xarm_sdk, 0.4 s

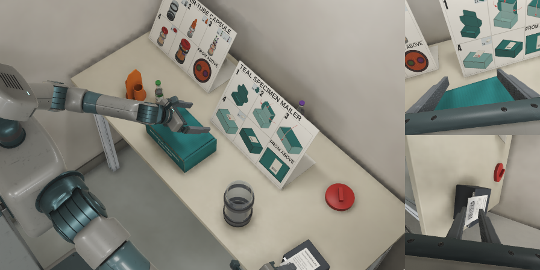R 563 -557 871, 81 -12 -58, 57 -8 82, 30. L 714 95 912, 76 -14 -64, -18 -98 0, 124. Base. Camera -74 -898 2697, 35 43 -83, 76 -64 -1
right.set_servo_cartesian([562.8, -557.4, 871.0, 125.3, 0.0, 81.8])
right.set_gripper_position(201)
left.set_servo_cartesian([714.1, 94.9, 912.5, 180.0, -50.1, -10.3])
left.set_gripper_position(827)
base.move(0.0, 0.0, 0.0)

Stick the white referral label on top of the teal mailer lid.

right.set_servo_cartesian([564.4, -557.8, 871.6, 125.0, -0.4, 81.8])
right.set_gripper_position(2)
left.set_servo_cartesian([714.3, 94.7, 912.4, 180.0, -50.1, -10.3])
base.move(-0.1, 0.0, 0.0)
